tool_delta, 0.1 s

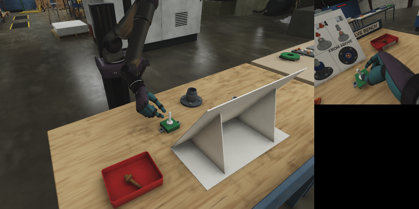R 2 440 590, 76 62 -19, -25 0 -97, 10, tips 15 29 124, 15 65 125, 6 43 75, -10 40 66, -21 39 60. Base. Camera 1374, -2 56 83, 100 4 0

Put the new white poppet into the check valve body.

R506498520500500500495t500504499i500497499m500500499r500500499l500500500 B500500500
